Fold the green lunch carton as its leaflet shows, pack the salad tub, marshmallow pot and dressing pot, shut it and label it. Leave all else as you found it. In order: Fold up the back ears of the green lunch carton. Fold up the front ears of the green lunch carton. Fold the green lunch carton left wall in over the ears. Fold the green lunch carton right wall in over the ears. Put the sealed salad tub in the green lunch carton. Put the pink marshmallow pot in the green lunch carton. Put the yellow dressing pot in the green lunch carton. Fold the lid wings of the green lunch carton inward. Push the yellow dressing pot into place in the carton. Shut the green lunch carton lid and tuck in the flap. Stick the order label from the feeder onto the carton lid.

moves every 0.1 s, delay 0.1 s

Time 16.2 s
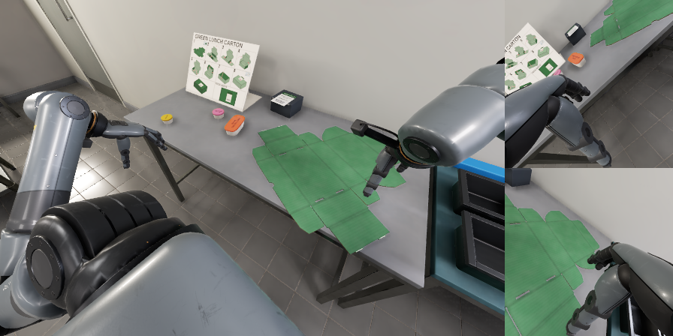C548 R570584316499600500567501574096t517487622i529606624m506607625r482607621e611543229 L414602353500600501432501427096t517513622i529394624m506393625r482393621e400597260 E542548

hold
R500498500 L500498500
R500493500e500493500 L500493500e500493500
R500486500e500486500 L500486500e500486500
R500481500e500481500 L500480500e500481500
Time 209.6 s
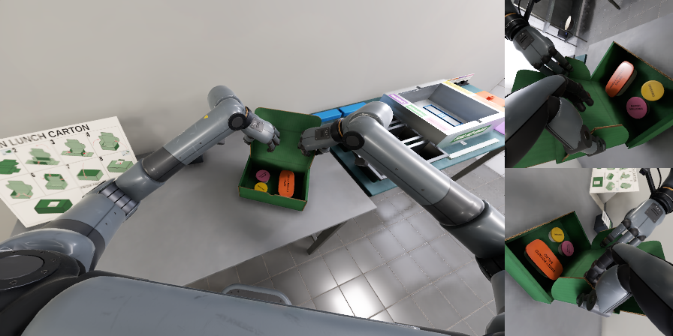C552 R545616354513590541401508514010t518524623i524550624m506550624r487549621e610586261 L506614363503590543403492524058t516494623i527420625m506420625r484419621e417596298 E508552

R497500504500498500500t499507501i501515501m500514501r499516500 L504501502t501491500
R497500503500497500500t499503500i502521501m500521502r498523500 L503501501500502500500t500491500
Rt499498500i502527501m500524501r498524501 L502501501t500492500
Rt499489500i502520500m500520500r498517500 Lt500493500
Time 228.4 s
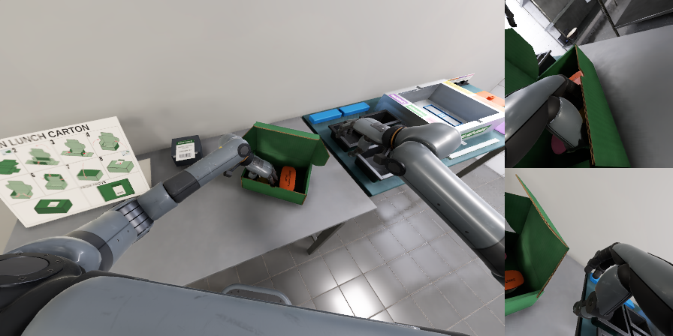C552 R573606355489594532469466589054t517512624i527582624m506582624r484582621e617588236 L509656350506600504402506519041t517484623i526427625m506426624r485431621e424606290 E508552

Lt501489499i499507499m500504500r500502500
Li499508499m500506499r500503500
hold
L501499504m500505499
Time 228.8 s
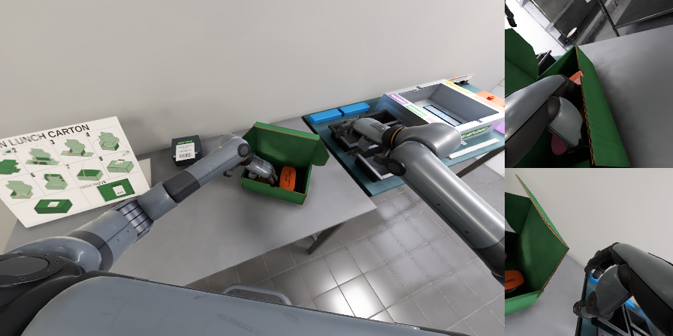C552 R573606355489594532469466589054t517512624i527582624m506582624r484582621e617588236 L509656350506600504402506519040t517483624i526427625m506427625r486433621e423606290 E508552

L503499507
L503499508
L503499508
hold
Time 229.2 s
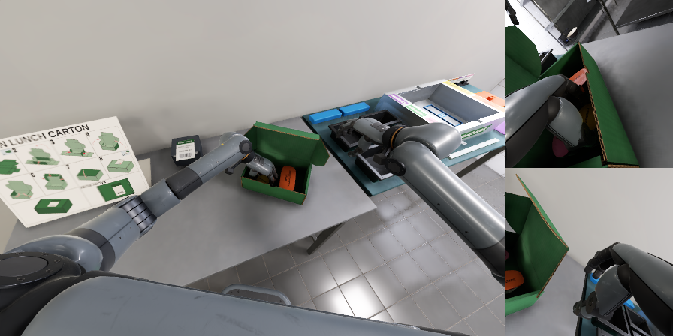C552 R573606355489594532469466589054t517512624i527582624m506582624r484582621e617588236 L510656353506600504402505519040t517483624i526427625m506427625r486434621e425606292 E508552

hold
hold
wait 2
L499500501
hold
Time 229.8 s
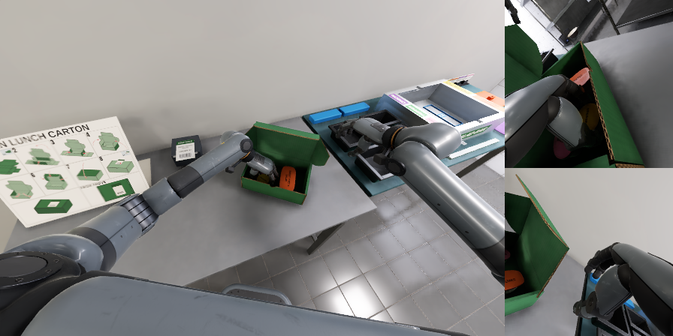C552 R573606355489594532469466589054t517512624i527582624m506582624r484582621e617588236 L510655354506600504402506519040t517483624i526427625m506427625r486434621e426605293 E508552

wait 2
L500501499t500495499i500504499m500502499
Lt500499500i500501500m500501500
L500501500t500501500i500499500m500499500r500499500
Lt500501500i500498500m500498500r500498500
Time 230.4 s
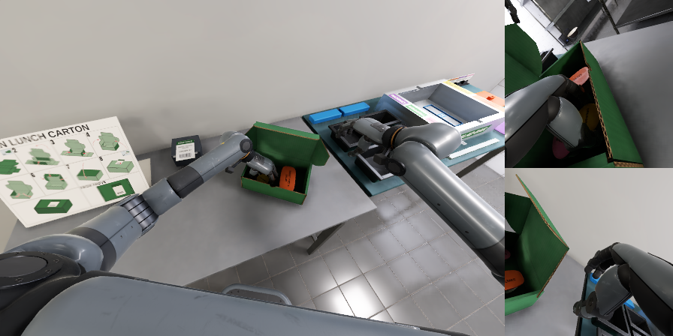C552 R573606355489594532469466589054t517512624i527582624m506582624r484582621e617588236 L510656354506600504402505519041t517484624i526427625m506427625r486434621e426605292 E508552

Lt500502500i500497500m500497500r500497500
L500498500t500502500i500497500m500497500r500496500
L500489499t500507500i501491500m500491500r499488500
L499479498t500508500i501490500m500489500r499487500
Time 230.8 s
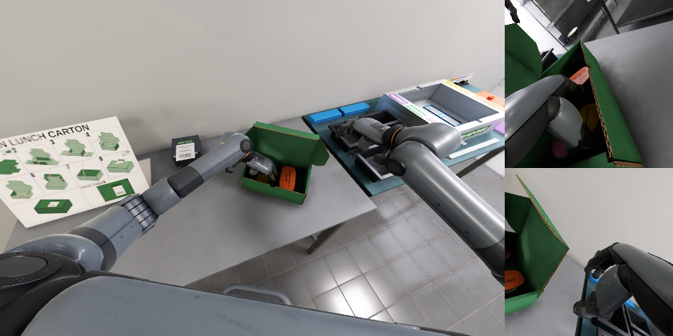C552 R573606355489594532469466589054t517512624i527582624m506582624r484582621e617588236 L510656354506600504402506519046t516486624i526424625m506424625r486432621e426605293 E508552

L499476498499497497500r499489500
L499477498498494493500t500502500m500496500r499491500
L499480497497492490500
L500481497496490488500e493510484
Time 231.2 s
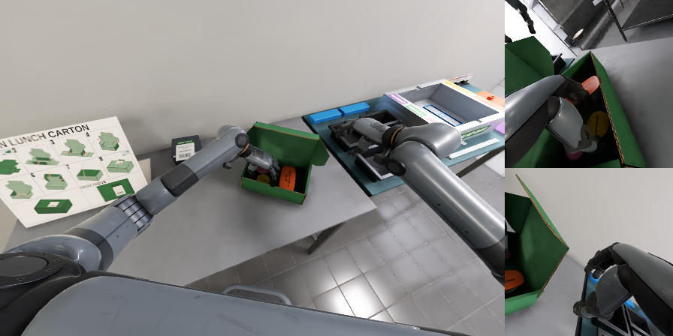C552 R573606355489594532469466589054t517512624i527582624m506582624r484582621e617588236 L510646353511599503402511515063t516494624i527414625m506414625r484418621e423605291 E508552

L499481498495489487500
L498480498496490487500
L488479496497493491500
L476477496498495495500
